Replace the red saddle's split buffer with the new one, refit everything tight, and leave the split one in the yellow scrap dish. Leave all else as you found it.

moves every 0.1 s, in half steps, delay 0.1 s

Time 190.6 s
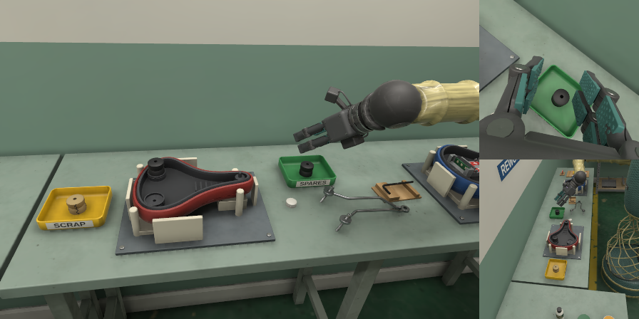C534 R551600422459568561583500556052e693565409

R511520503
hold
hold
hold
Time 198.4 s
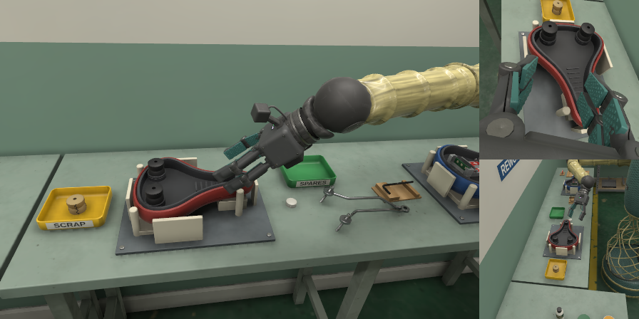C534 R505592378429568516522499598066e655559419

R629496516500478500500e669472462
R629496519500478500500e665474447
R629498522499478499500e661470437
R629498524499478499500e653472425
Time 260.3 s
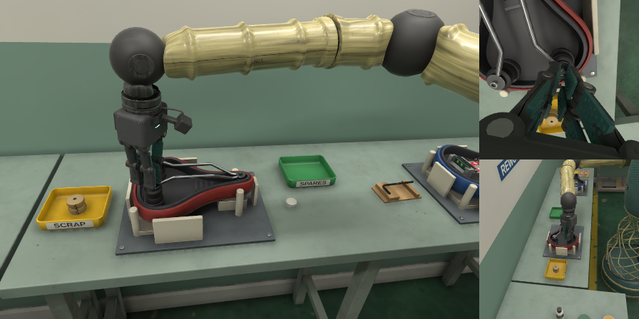C534 R460598379494600502457500410009e581536403

R509500508500600497500
R511500506499600499500
R512500505499600499500
R513500502500600497500
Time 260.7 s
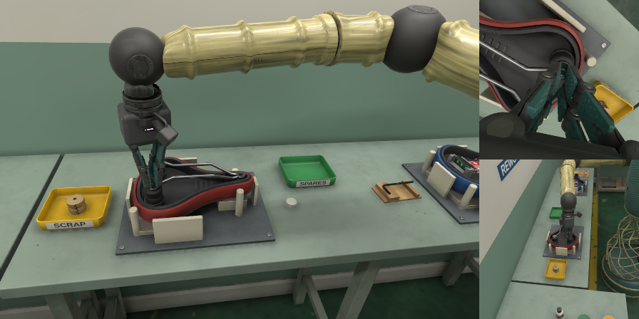C534 R462598381498600505403499475009e580534403

R514500501500600497500
R514500498500600497500e499494499
R513500496500598497500e499498499
R512500495500600497500e499496499
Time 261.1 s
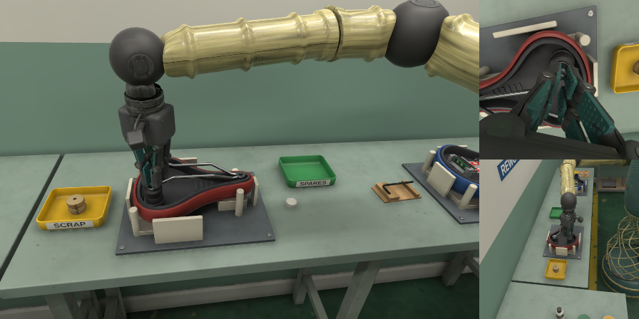C534 R464598380502600505413499549009e580532402

R512500492500600497500
R509500492499600499500
R508500491497600497500
R506500489497600497500
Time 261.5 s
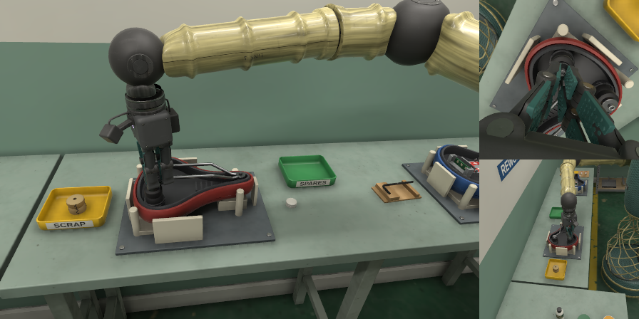C534 R466598379504600503462499593009e580531402

R503500489500600497500
R501500489500600497500
R498500489497600497500e499496499
R496500490499600499500e500500500
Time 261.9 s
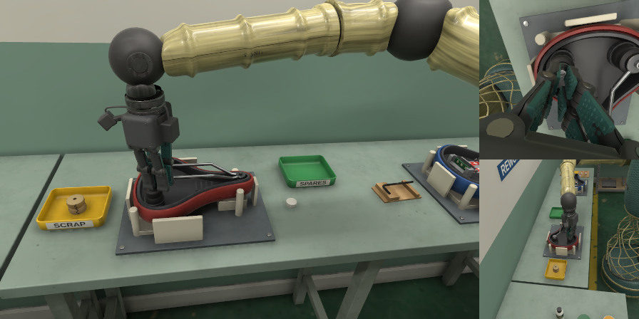C534 R466598376505600498537500593009e580528402

R495500491499600499500e499492499
R493500493499600499500e497486497
R490500495499600499500
R490502498499600499500
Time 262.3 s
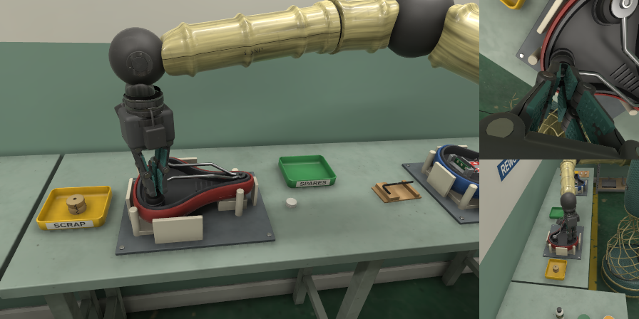C534 R464598374502600495591501541009e580527401

R492502500499600499500
R490502501499600499500
R490502504500600497500
R491502505500600497500e496480493
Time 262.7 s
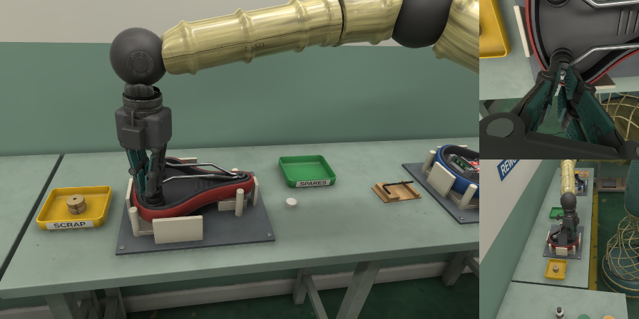C534 R462598374497600494594501467009e580522400

R493502507499586499500e498482494
R498502504499546499500e499486496
R500502500500514500500
hold
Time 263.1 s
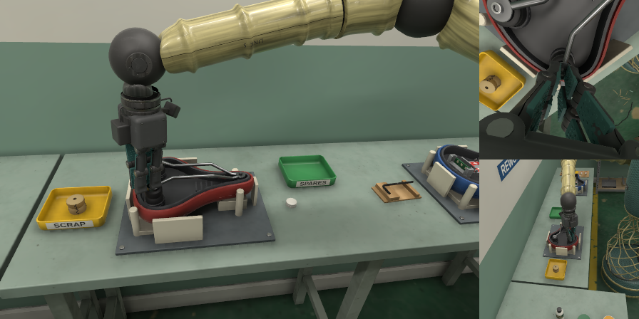C534 R460598376495600497560500420009e579517399

hold
R501500499500482500510
R503500497500462500509
R506498495499434501500
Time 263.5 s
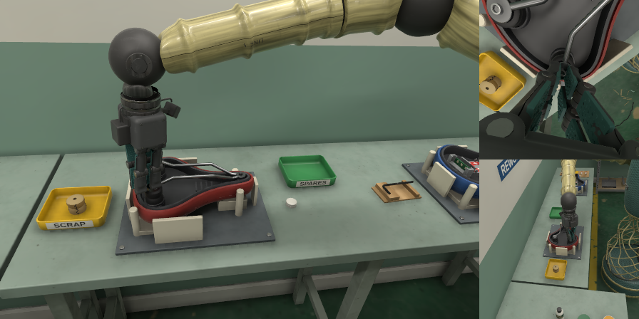C534 R460598375495600497563500423013e579518399

R509494495499410501500
R512496495501402501500
R510498496501400501500
R511498498500400500500
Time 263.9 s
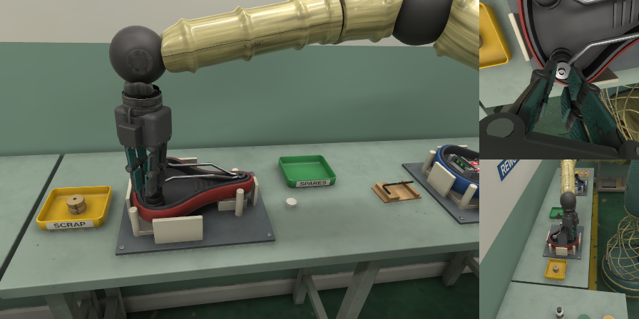C534 R462597374498600494596500473018e580522400

R513500502500400500500
R511500503501400501500
R510500505501400501500e501522504
R508500506500400500500
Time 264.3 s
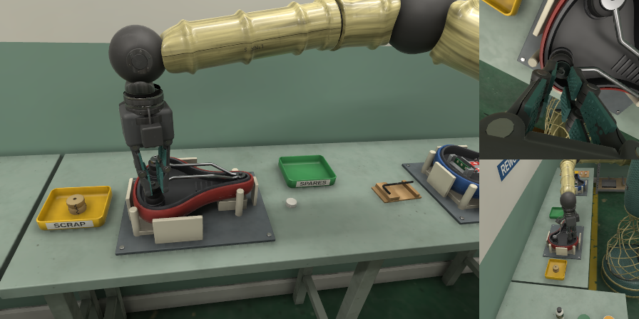C534 R464597375503600495588500548018e580526401

R506500510500400500500
R505500509501400501500
R504500510501400501500
R502500511500400500500
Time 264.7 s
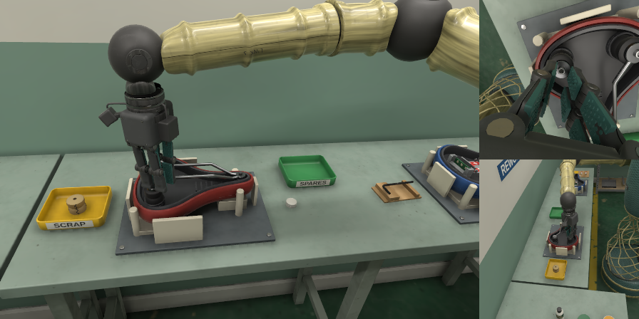C534 R466597377506600498530500595018e580529402

R498500513500400500500
R495500510501400501500
R494500508501400501500
R494500508501400501500
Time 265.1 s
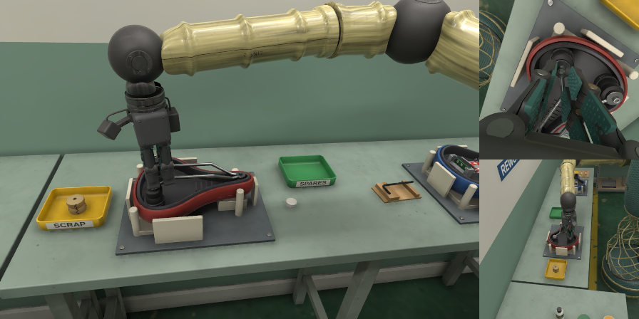C534 R466597379505600503455500589018e580530402

R491500508500400500500
R490500506500400500500e501512501
R489498502500400503500e500516503
R489498499500400503500
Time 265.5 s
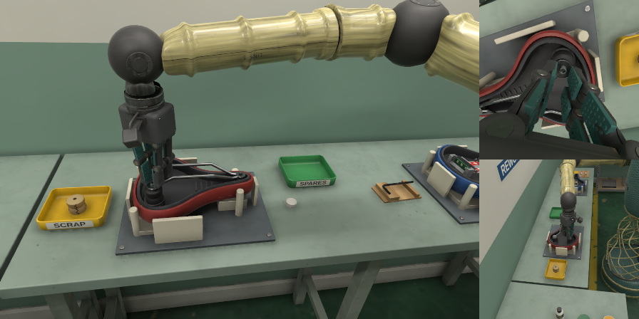C534 R464597381502600506406500533018e580532402

R489500499501400501500
R489502497501400501500
R489500494501400501500
R492500494501400501500
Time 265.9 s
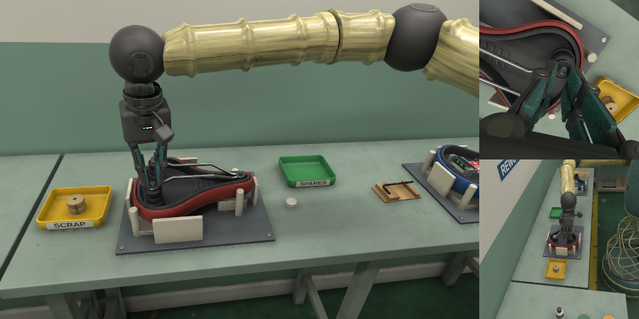C534 R461597381497600505409500458018e580534403

R492500491500402500500
R494502490500402500500
R496504490501404501500e503522503
R499502493501430501500e499518501
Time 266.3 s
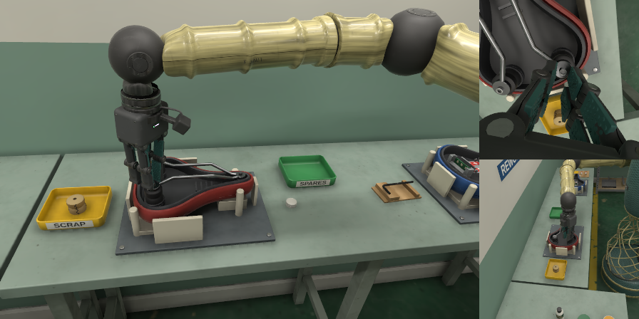C534 R459598379494600502463500407018e580536403

R499502496500468500500
hold
hold
R501498501500504500482
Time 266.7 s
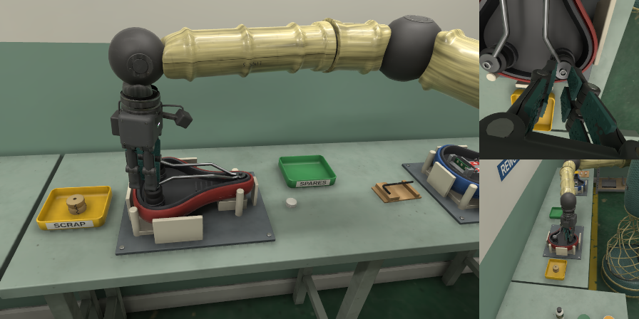C534 R459598378494600500495500400018e580539403

R501498501500518500500
R501500504500536500500
R502500509500564500500
R504500510500588500500
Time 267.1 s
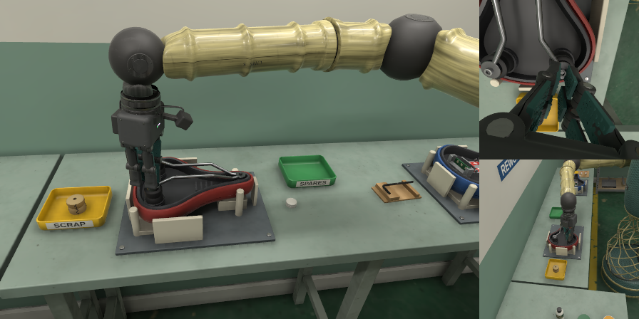C534 R459598378494600501480500402009e580538403

R506500510500598500500
R508500509499600499500
R509500508500600497500e501494499
R511500506500600497500
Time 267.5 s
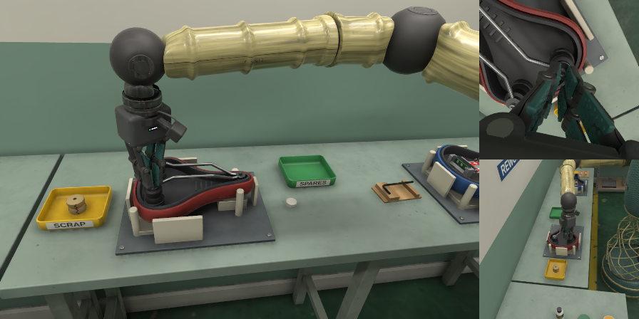C534 R461598380496600504421499439009e580535403

R512500505499600499500
R513500502499600499500
R513500499500598497500
R513500496500600497500e499494499
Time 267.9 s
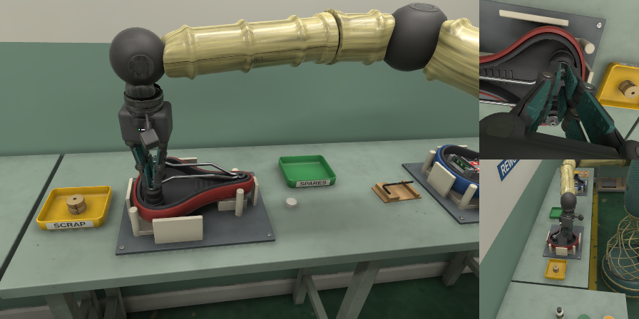C534 R463598381500600505401499511009e580533403

R513500496500600497500e500498500
R510500494500600497500
R510500491499600499500
R508500491499600499500
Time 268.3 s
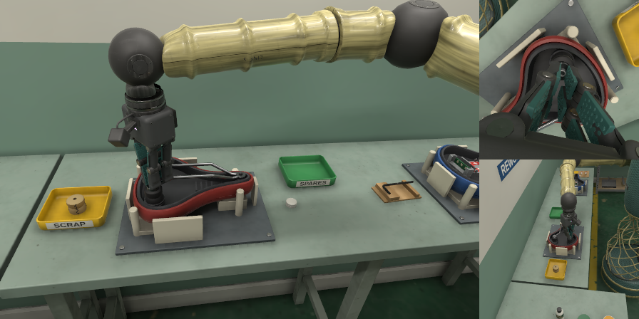C534 R465598380504600504436499577009e580532402

R506500489497600497500
R503500489497602497500
R501500489500600497500e499498499
R498500489500600497500
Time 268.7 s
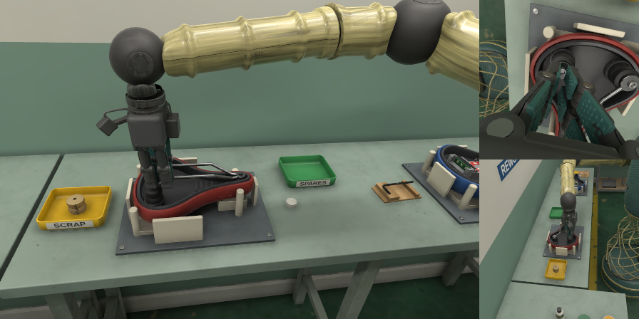C534 R466598377506600499507501600009e580530402

R494500490499600499500
R492502491500602500500
R492502494500602500500
R490502495499602499500
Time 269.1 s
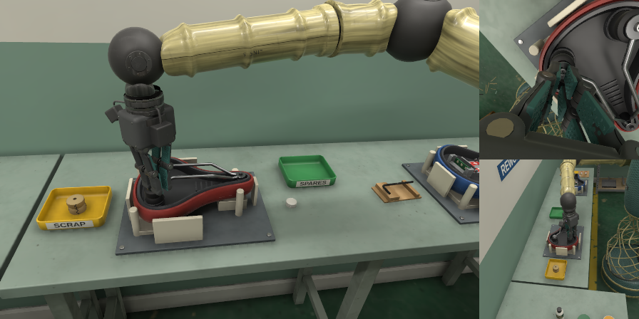C534 R465598375504600495574500567009e580528402

R490502498499602499500e499490499
R490502498500600497500e500488497
R490502501500600497500e499482496
R491502502499602499500e499478496
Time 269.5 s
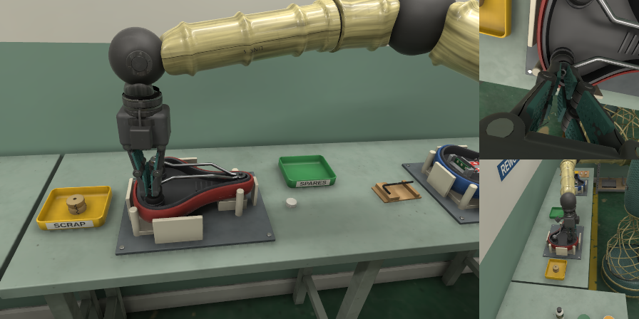C534 R462598374499600494600500497008e580525401

R491502505500600500500e502476496
R493502507499598499500
R496502504499572499500
R499502501500532500500
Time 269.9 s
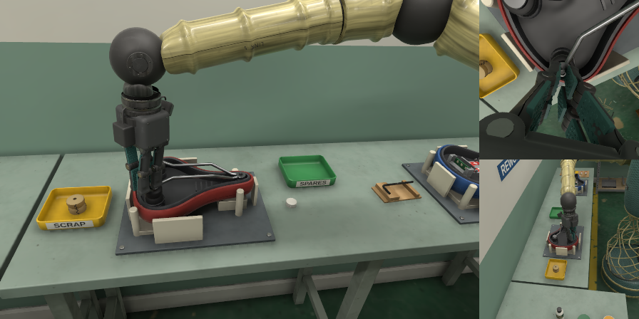C534 R460598375495600496570500429009e579520400

hold
hold
R501502499500484500510
R503500497500464500500
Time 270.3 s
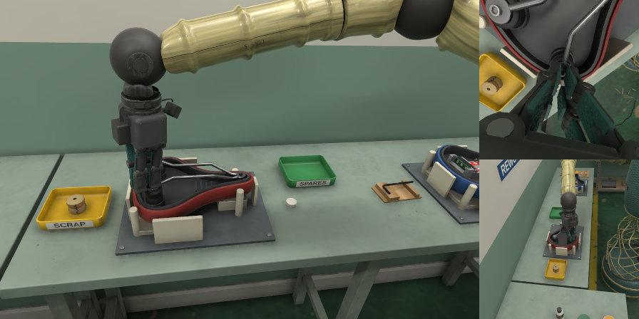C534 R460598376494600496559500419008e579519399

R506498495500434500500
R509496495500410500500
R512496495501400501500
R513496496501398501500
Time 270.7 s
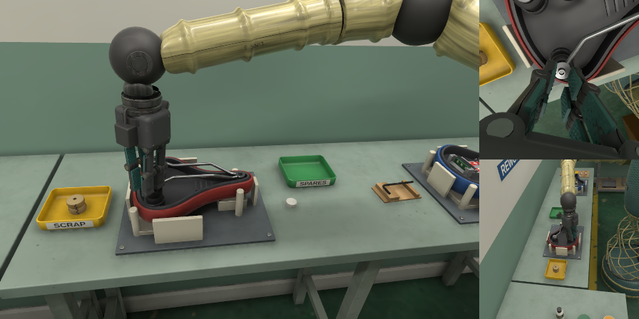C534 R461598375497600494589500455018e580522400

R511498498500398500500
R510500502500398500500e498528504
R510500505501398501500e501522504
R511502506501398501500e500516503
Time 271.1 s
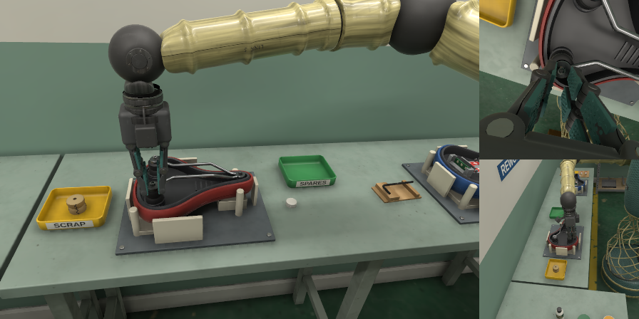C534 R464597374502600494595500531018e580527401

R508498506501398501500
R507500507500398500500
R505502512500398500500
R504502510500398500500
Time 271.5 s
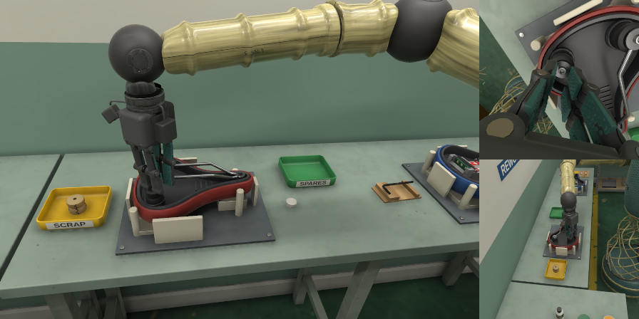C534 R466597376505600497546500589018e580530402

R501502510501400501500
R498504510501404501500
R500502508500424500500
R498500504500462500500
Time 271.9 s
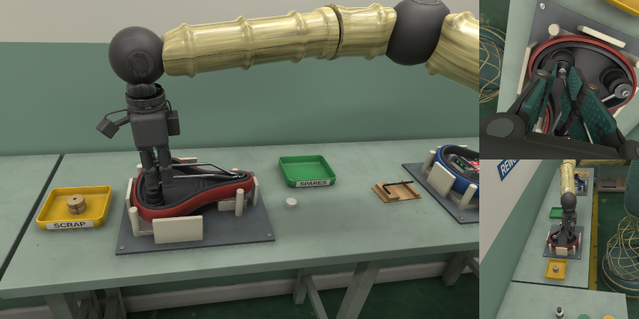C534 R466598378506600502472500596018e580531402

hold
hold
R500500500
R501500499500508500482
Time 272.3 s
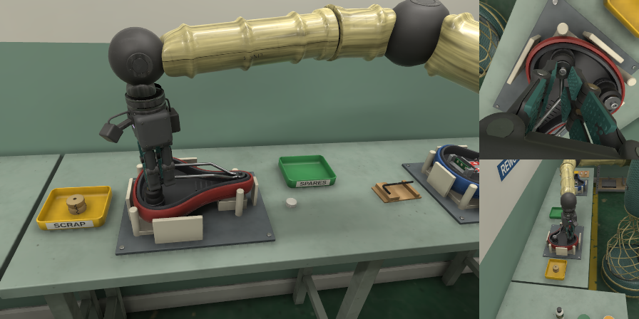C534 R466598379505600503456500590018e580531402

R503500497500522500500
R502500496500544500500
R500500492500574500500e500500500
R501500489499596499500
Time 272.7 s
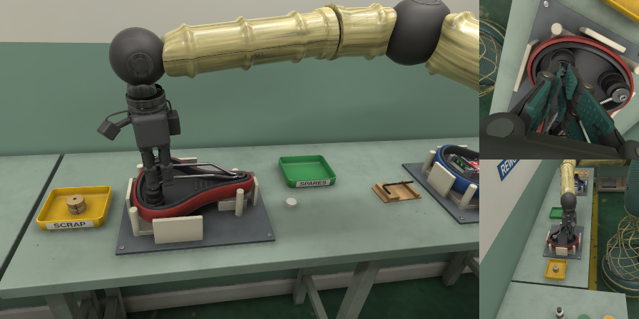C534 R466598378506600501480500598009e580531402

R499500487499602499500
R496500490499602499500
R494500490499602499500e503496500
R492502491501602499500e499496499
